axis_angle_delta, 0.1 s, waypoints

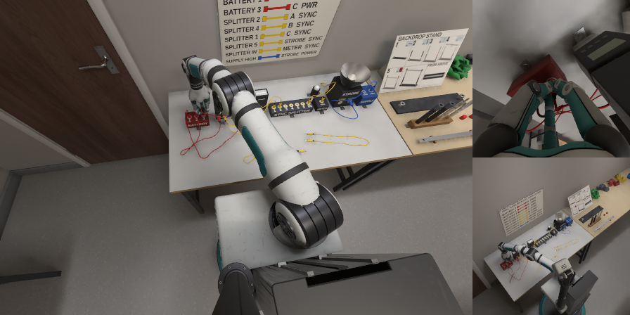R 711 239 842, -12 -2 -99, -99 0 12, 7, tips 0 -4 145, 8 1 147, 10 11 144, -12 10 143, -9 0 147. Base. Camera 5 178 1659, 44 -8 -90, -17 -99 0

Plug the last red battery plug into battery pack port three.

position: 0.0 0.0 -0.8; rotation: -0.96 0.28 -0.07 0.2; gripper: 2.8; thumb: 0.0 2.8 -2.5; index: -4.3 1.0 -4.2; middle: -2.3 -2.9 -3.1; ring: 2.4 -2.7 -3.0; little: 4.0 1.0 -4.1
base: 0.0 0.1 0.0
